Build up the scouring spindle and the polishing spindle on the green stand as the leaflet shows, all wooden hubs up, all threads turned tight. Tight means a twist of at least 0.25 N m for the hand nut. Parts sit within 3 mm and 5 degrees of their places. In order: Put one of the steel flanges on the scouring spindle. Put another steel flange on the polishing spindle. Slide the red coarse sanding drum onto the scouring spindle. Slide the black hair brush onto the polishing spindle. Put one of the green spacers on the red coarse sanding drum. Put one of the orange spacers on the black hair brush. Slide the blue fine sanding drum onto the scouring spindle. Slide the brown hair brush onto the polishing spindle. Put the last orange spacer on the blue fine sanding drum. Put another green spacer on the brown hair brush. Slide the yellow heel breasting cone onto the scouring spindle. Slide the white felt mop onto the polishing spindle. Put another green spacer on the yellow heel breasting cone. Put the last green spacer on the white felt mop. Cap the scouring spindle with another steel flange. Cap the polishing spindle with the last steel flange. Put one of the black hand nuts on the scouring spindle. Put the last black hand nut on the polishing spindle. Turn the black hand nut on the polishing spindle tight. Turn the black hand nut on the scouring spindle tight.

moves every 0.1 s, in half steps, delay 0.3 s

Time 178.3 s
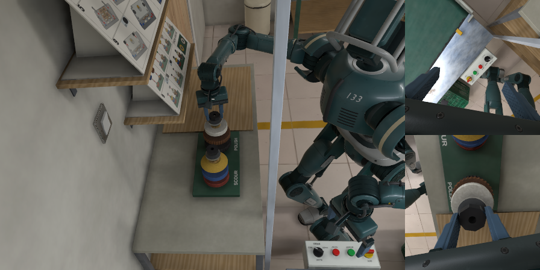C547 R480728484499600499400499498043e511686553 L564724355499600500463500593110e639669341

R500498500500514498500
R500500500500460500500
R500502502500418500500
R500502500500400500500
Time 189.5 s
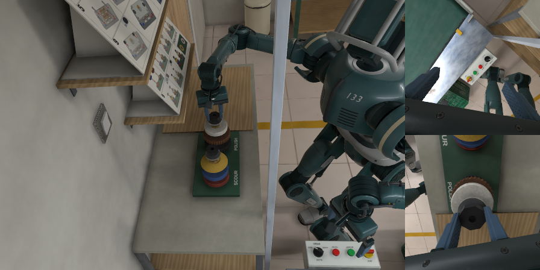C547 R480728484499600499400499497040e511686553 L564724355499600500463500593110e639669341

R500498500502522498500
R500498500500504498500
hold
R500498500500500498513
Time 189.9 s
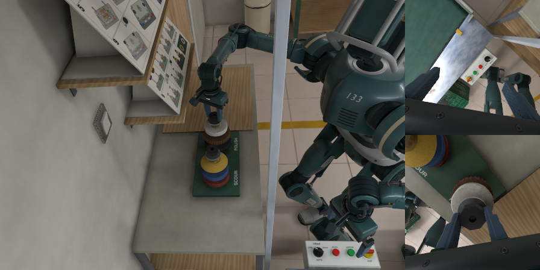C547 R480728484499600500418499557040e511685553 L564724355499600500463500593110e639669341

hold
R500500500500492498500
R500500500500456498500
R500500500500416500500
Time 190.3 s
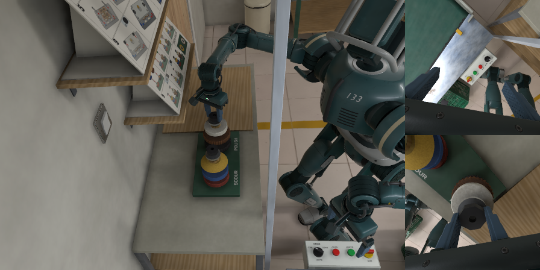C547 R480728484499600500419500559045e511684553 L564724355499600500463500593110e639669341

R500502500500400500500
R500502500500398500500
R500500500500398500500e500500500
R500500500498396500500
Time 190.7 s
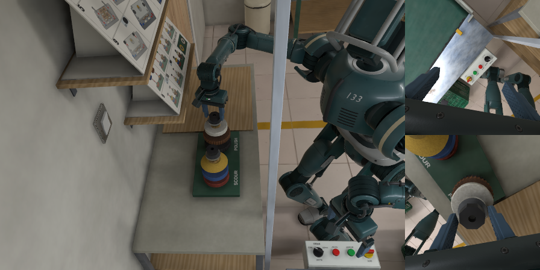C547 R480728484500600500405500530053e511685552 L564724355499600500463500593110e639669341

R500500500498396500500
R500500502500398500500
R500500500500398500500
R500500500500398498500e500500500
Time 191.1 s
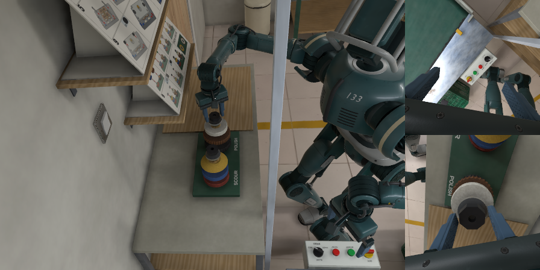C547 R480728484500600500411500455053e511686552 L564724355499600500463500593110e639669341

R500500500500398498500
R500500500498396500500
R500502500498396500500
R500500500500398500500
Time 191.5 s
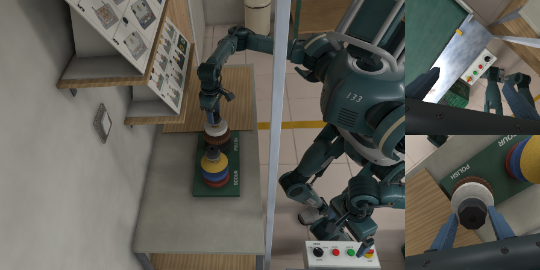C547 R480728484500600500468500405053e511687552 L564724355499600500463500593110e639669341

R500498500500398500500e500500500
R500500500500404500460
R500500500500440500460
R500500500500486500460
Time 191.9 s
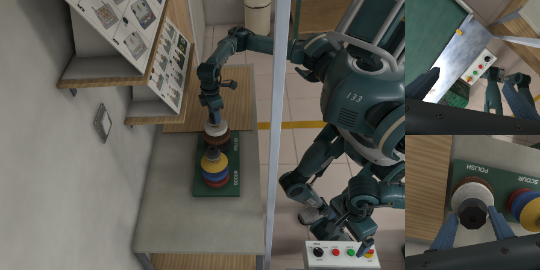C547 R480728484500600500544500410053e510688552 L564724355499600500463500593110e639669341

R500500500500542500460
R500500500500584500490
R500500500500600500490e502492502
R500500500502602500490
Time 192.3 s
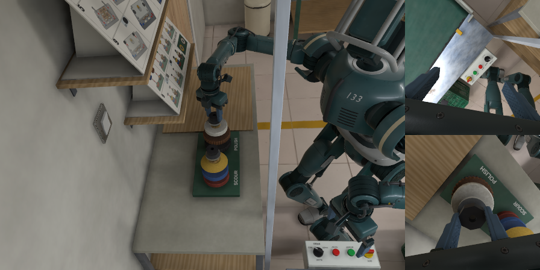C547 R480728484500600500578500438040e510688552 L564724355499600500463500593110e639669341

R500500500502604500500
R500500500502604500500
R500500502502602500500
R500500502502602500500
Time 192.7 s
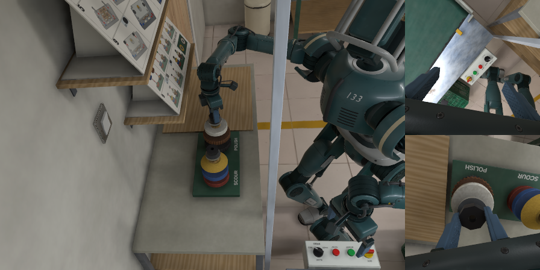C547 R480728484500600500521500402040e511687552 L564724355499600500463500593110e639669341

R500500500502604500500e500490498
R500500500502604500500
R500500500502602498500
R500500500502602498500
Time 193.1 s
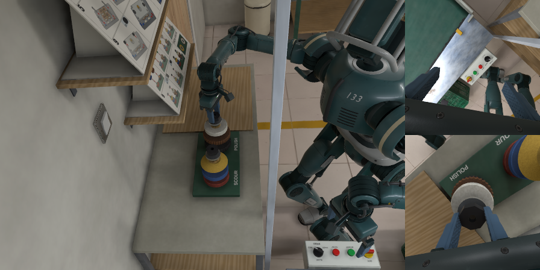C547 R480728484500600499446499416040e511687552 L564724355499600500463500593110e639669341

R500500500502604498500
R500498500502604498500
R500498500502602498500e500492498
R500498500502596498513
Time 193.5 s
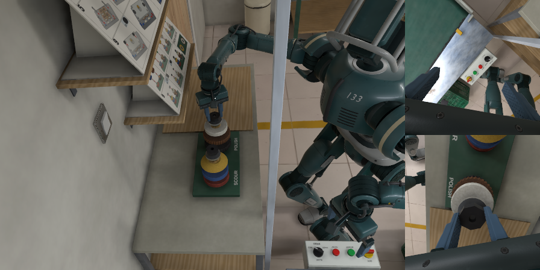C547 R480728484499600499403499478040e511686553 L564724355499600500463500593110e639669341

R500498500502560498500
R500500500500514498500
R500502502500460498500
R500500502500418500500
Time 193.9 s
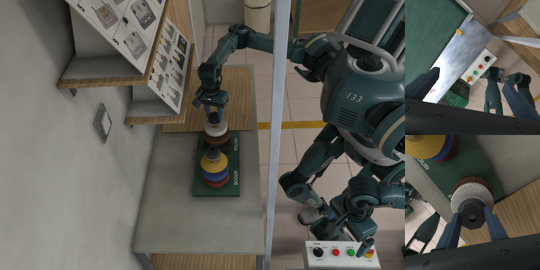C547 R480728484499600499414500551042e511685553 L564724355499600500463500593110e639669341

R500500500500400500500e500498500
R500500500500396500500
R500500500498396500500
R500500500498398500500
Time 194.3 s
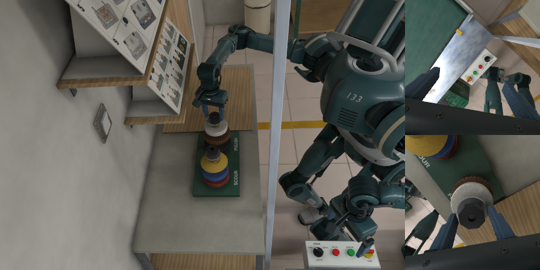C547 R480728484500600500405500531053e511686552 L564724355499600500463500593110e639669341

R500500500500398500500
R500500500500396500500
R500500500500396500500
R500500500500398500500e498498496
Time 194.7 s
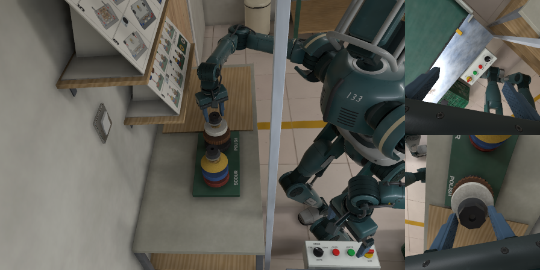C547 R480728484500600499411499455053e511686552 L564724355499600500463500593110e639669341

R500500500500398500500
R500500500500398500500
R500502500500398498500
R500500500500396498500
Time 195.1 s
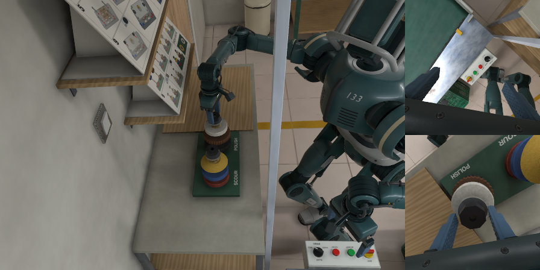C547 R480728484500600500468500405053e511687552 L564724355499600500463500593110e639669341

R500500500498396500500
R500500500498404500460e502496502
R500500500500442500460
R500498500500488500460
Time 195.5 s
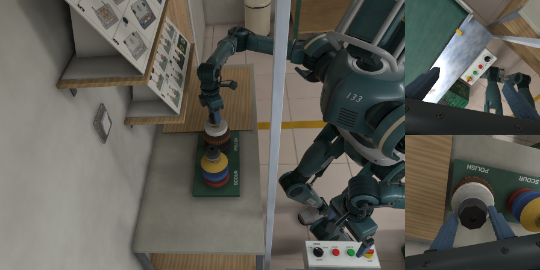C547 R480728484500600500544500410053e510688552 L564724355499600500463500593110e639669341

R500498500500540500490
R500498500502582500490
R500498500502600500490
R500498500502604500500
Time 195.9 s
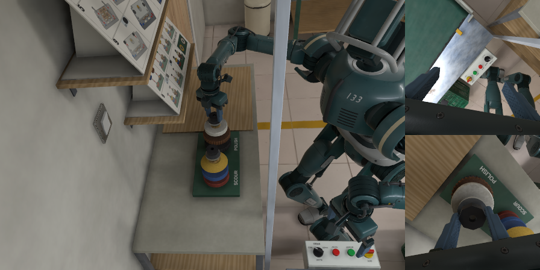C547 R480728484500600500578500437042e511688552 L564724355499600500463500593110e639670341

R500498502502604500500
R500498502502602500500
R500498500502602500500e500488498
R500498500504604500500
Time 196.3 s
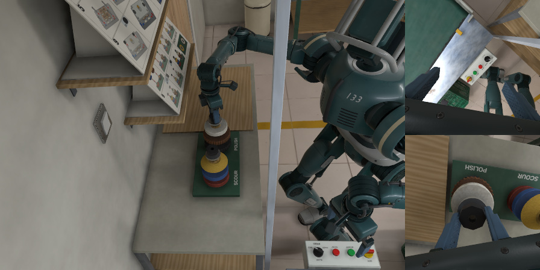C547 R480728484500600499520499402042e511688552 L564724355499600500463500593110e639670341

R500498500504604500500
R500498500502602498500
R500498500502602498500
R500498500502604498500
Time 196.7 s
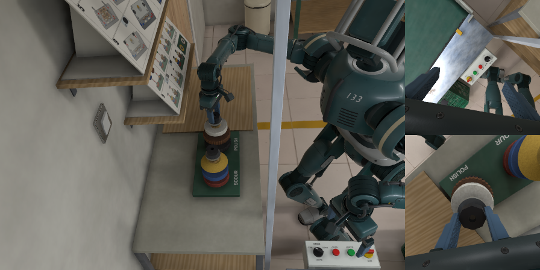C547 R480728484500600499446499416042e511686552 L564724355499600500463500593110e639669341

R500498500502604498500
R500498500500602498500e500490498
R500498500500602498500
R500498500500596500500
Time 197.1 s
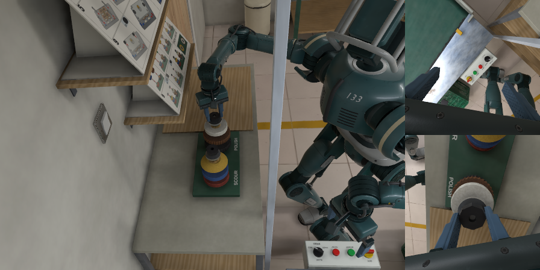C547 R480728484499600500402499478042e511686552 L564724355499600500463500593110e639669341

R500498500500560500500
R498498500500522500500
hold
hold
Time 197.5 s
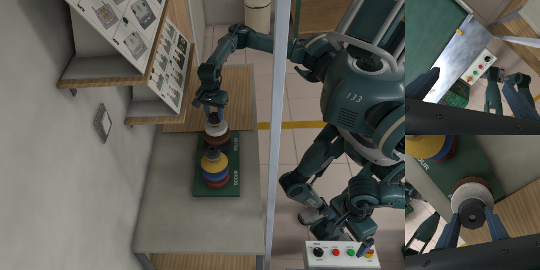C547 R480728484499600500414500551042e511685552 L564724355499600500463500593110e639669341

R500498500500500500511
R500498500500492500500
R500498500500452498500
R500500500500412498500
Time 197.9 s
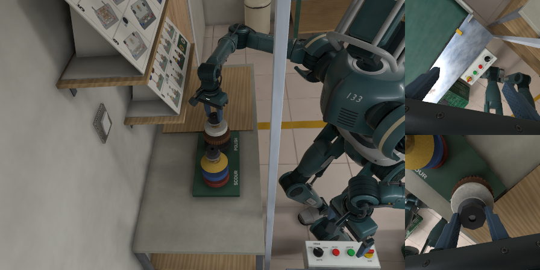C547 R480728484500600500419500559042e511685552 L564724355499600500463500593110e639669341

R500502500500394500500
R500500500498390500500e500500500
R500500500498388500500
R500500502500390500500
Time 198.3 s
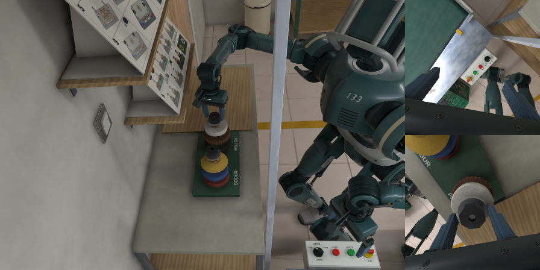C547 R480728484500600500404500528053e511685552 L564724355499600500463500593110e639669341

R500502502500390500500
R500500500498390500500
R500500500500390500500
R500500500500390500500e500500500
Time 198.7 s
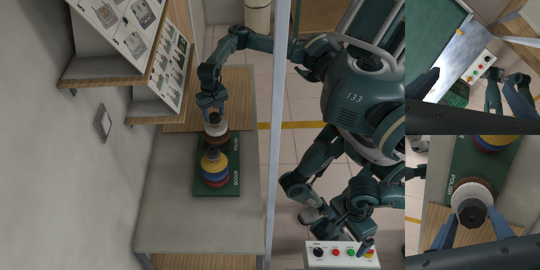C547 R480728484500600500414500448053e511686552 L564724355499600500463500593110e639669341

R500500498500390500500
R500498500500390500500
R500500500500390498500
R500500500500398498460
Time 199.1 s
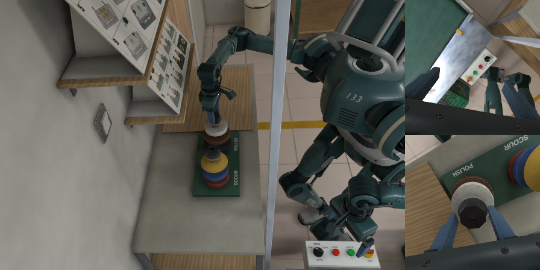C547 R480728484500600500481500402053e511687552 L564724355499600500463500593110e639669341

R500500500500436500460e502494502
R500500500500484500460
R500500502500544500460
R500500502500588500490
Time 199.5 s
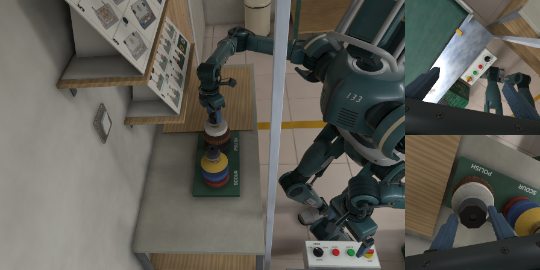C547 R480728484500600500558500418050e510688552 L564724355499600500463500593110e639669341

R500500500500608500490
R500500500502612500490
R500500500502610500500
R500500500502610500500
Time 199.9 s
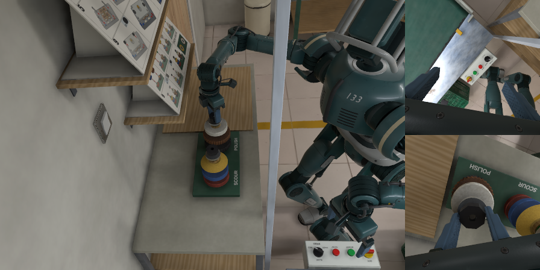C547 R480728484500600500537500407043e511687552 L564724355499600500463500593110e639670341

R500500500502610500500e502490502
R500500500502610500500
R500500500502610500500
R500498500504610498500
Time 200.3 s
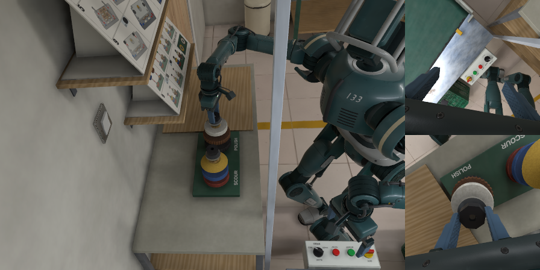C547 R480728484500600499456499410043e511687552 L564724355499600500463500593110e639670341

R500498500502612498500
R500498500502612498500
R500498500502610498500e500490498
R498498500502602498510
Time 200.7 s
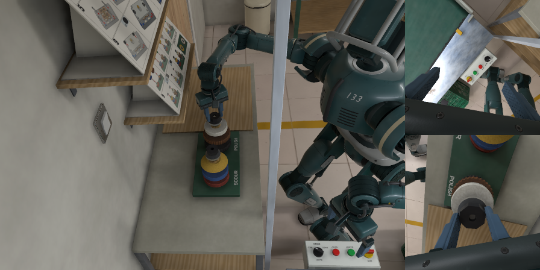C547 R480728484499600499404499472043e511686552 L564724355499600500463500593110e639669341

R498498500500564500500
R498498500500516500500
R500500500500456498500
R502502500500412498500
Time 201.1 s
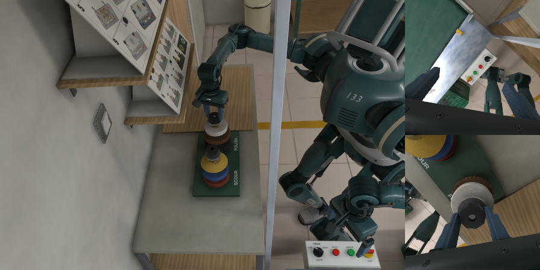C547 R480728484500600500413500550043e511685552 L564724355499600500463500593110e639669341

R502502500500394500500
R500500500498390500500
R500500500498388500500e500500500
R500500500500390500500
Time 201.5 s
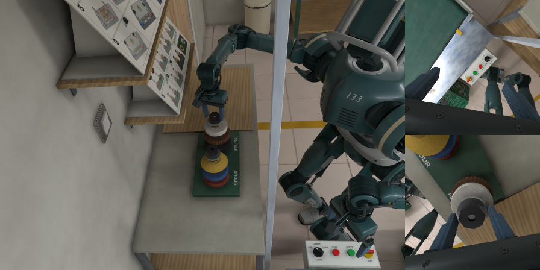C547 R480728484500600500404500528053e511685552 L564724355499600500463500593110e639669341

R500500500500390500500
R500500500500390500500
R500500500500390500500
R500500500500390498500
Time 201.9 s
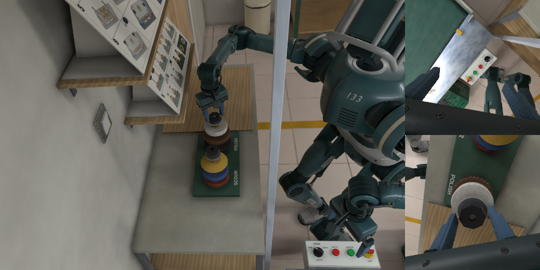C547 R480728484500600500414500448053e511686552 L564724355499600500463500593110e639669341

R500500500498390498500e500500500
R500500500498390500500
R500500500500390500500
R500500500500396500460
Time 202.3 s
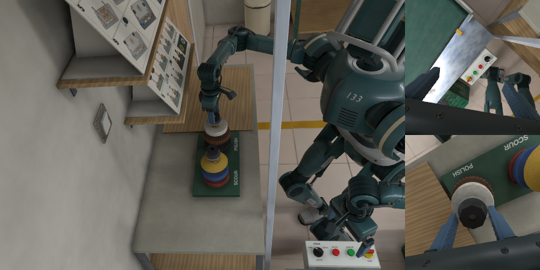C547 R480728484500600500481500402053e510687552 L564724355499600500463500593110e639669341

R500500500500436500460
R500500500500486500460
R500500502500544500460
R500500502500588500500e502492502
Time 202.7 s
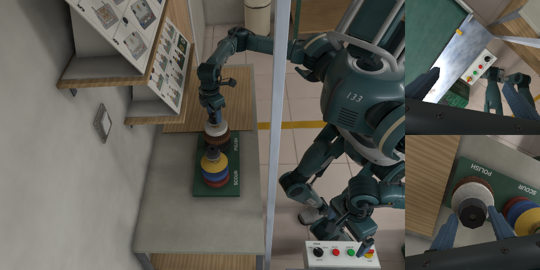C547 R480728484500600500558500419049e510688552 L564724355499600500463500593110e639669341

R500500500502608500500
R500500500502612500500
R500500500502610500500
R500500500502610500500
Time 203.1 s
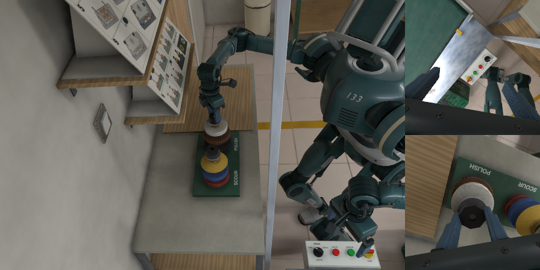C547 R480728484500600500527500404040e511687552 L564724355499600500463500593110e639669341

R500500500502610500500e500490498
R500500500502610500500
R500498500502610498500
R500498500502610498500
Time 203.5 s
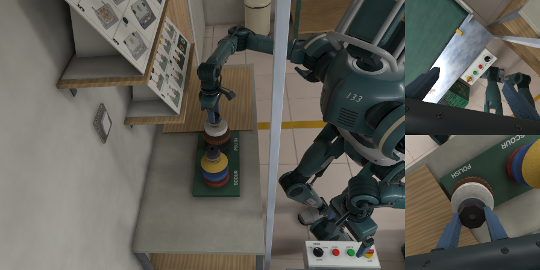C547 R480728484500600499456499410040e511687552 L564724355499600500463500593110e639669341

R500498500502610498500
R500498500502612498500
R500498500502612498500e499488494
R500498500502602498500
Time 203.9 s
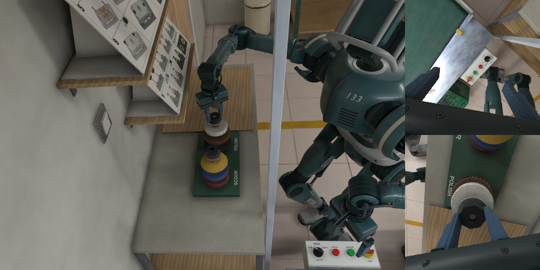C547 R480728484499600499404499472040e511686553 L564724355499600500463500593110e639669341

R498498500502564498500
hold
R498498500500504498500
hold
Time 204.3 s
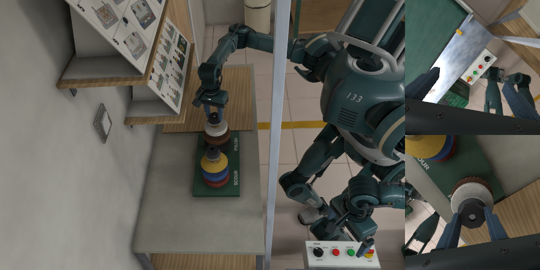C547 R480728484499600499414499550040e511685553 L564724355499600500463500593110e639669341

R498498500500500498513
hold
R500500500500490498500
R502500500500454498500
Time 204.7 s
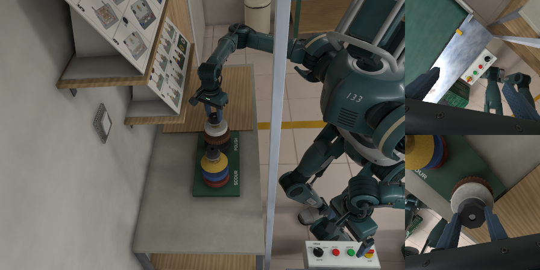C547 R480728484499600500419500559040e511685553 L564724355499600500463500593110e639669341

R500500500500418500500
R500500500500400500500
R500500500500396500500
R500500500500396500500e500500500
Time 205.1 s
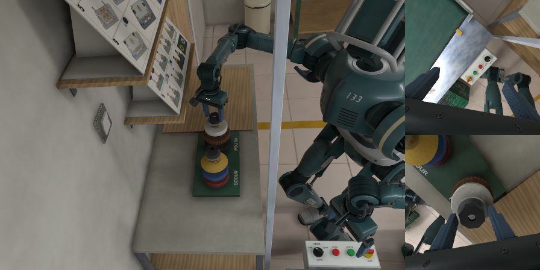C547 R480728484500600500412500547053e511685552 L564724355499600500463500593110e639669341

R500500500498396500500
R500500500498396498500
R500502500500396500500
R500500500500396500500
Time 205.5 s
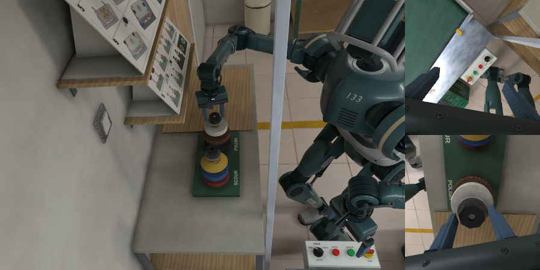C547 R480728484500600500404500472053e511686552 L564724355499600500463500593110e639669341

R500500500500396500500e500498500
R500500500500398500500
R500500500500404500500
R500500500500440498500
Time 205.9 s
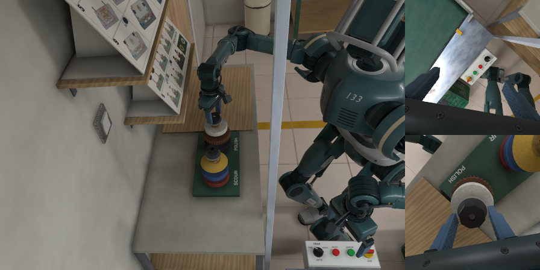C547 R480728484500600500452500412053e511687552 L564724355499600500463500593110e639669341

R500500500500478500500
hold
R500500500500500500460
R500500500500502500460
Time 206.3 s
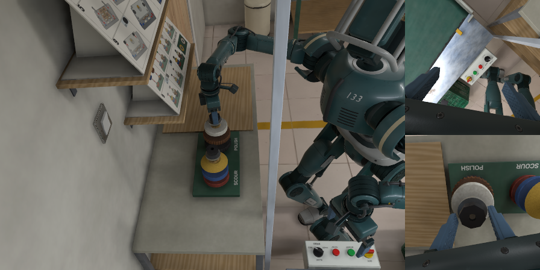C547 R480728484500600500514500401053e510687552 L564724355499600500463500593110e639669341

R500500500500502500460
R500500500500500500460
R500500500500500500490
R500500500500500500490
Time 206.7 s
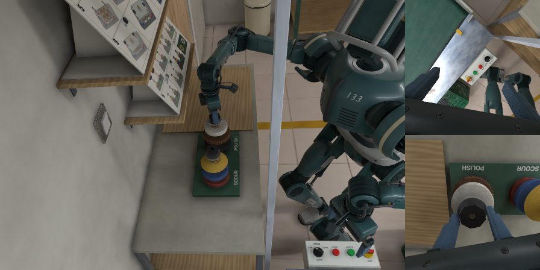C547 R480728484500600500516500401042e510687552 L564724355499600500463500593110e639669341

R500500500500506500490
R500500500500540500500
R500500500500574500500
R500500500500590500500
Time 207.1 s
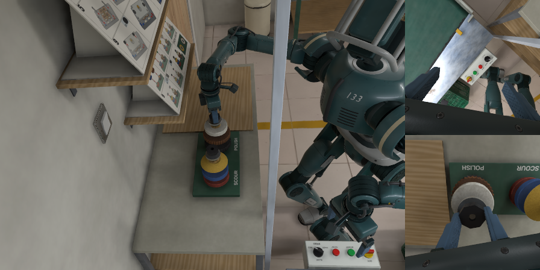C547 R480728484500600500515500401040e510687552 L564724355499600500463500593110e639669341

R500498500500594500500e502492502
R500498500500594500500
R500498500500592500500
R500498500502594500500
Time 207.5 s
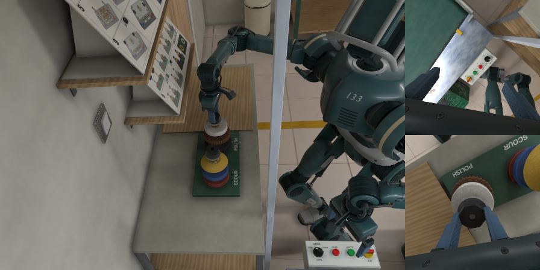C547 R480728484500600500462500408040e511687552 L564724355499600500463500593110e639669341

R500498500502594500500
R500498500502594500500
R500498500502588500500e500492498
R500498500502556500500
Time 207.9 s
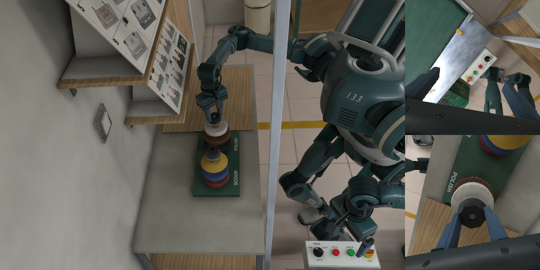C547 R480728484500600499411500454040e511686552 L564724355499600500463500593110e639669341

hold
hold
hold
R498498500502504500518
